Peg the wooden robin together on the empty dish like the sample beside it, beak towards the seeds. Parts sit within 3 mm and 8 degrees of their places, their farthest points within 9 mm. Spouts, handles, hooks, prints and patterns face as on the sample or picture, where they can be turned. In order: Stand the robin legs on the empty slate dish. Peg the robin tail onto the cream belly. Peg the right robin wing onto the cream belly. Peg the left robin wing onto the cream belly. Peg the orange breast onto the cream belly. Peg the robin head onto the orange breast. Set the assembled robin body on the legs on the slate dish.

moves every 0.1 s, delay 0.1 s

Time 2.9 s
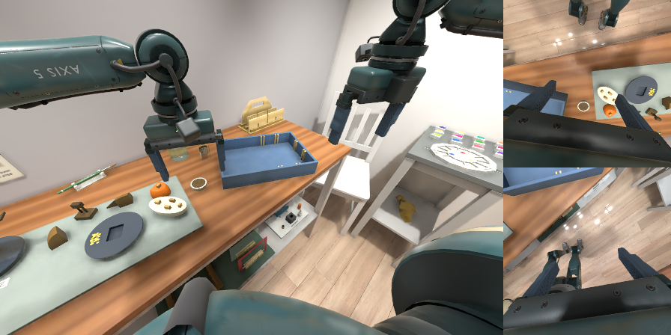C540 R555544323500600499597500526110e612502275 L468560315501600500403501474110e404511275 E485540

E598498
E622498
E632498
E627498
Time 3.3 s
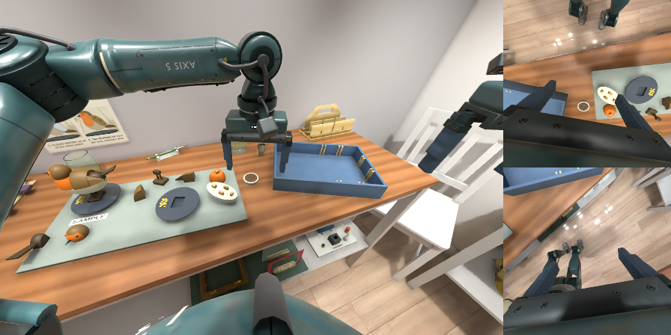C540 R591544291499600499599500484110e623502224 L508560319501600499401501516110e433511309 E509539

E606498
E574498
hold
hold
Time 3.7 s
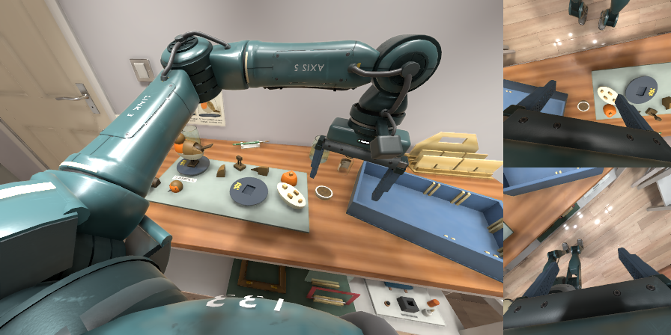C539 R611544245499600500583500444110e612502171 L548561305500600499417501556110e476512328 E534539

hold
hold
hold
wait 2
L495503507500497500460
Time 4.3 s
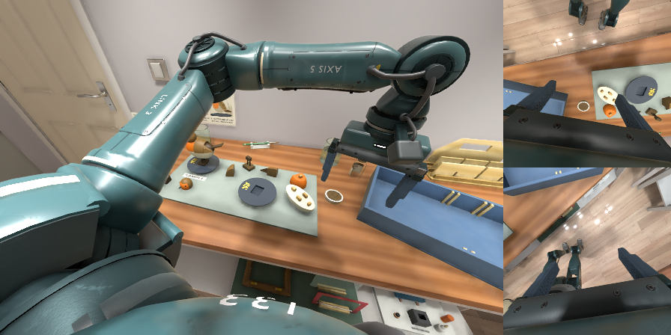C539 R611545241499600500581500441110e610502167 L551561304500600499419501559110e480512329 E536539

L490506516500493500460
L483509527500483500460
L478512535500473500460
L474515540500463500460
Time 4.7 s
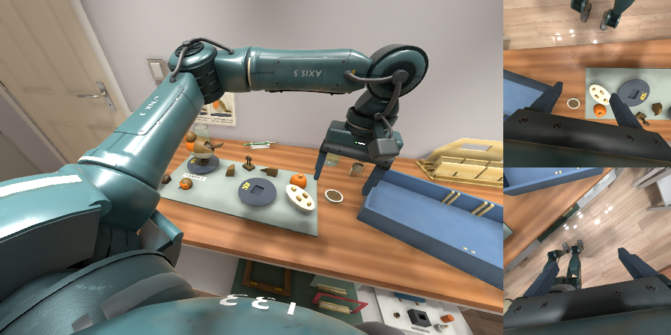C539 R611545241499600500581500441110e610502167 L545564312500600499410501543083e474513331 E536539

L473515542500457500462
L473515543500455500500e468505505
L473516543500455500500e470504503
L473515543500454500500e472507503
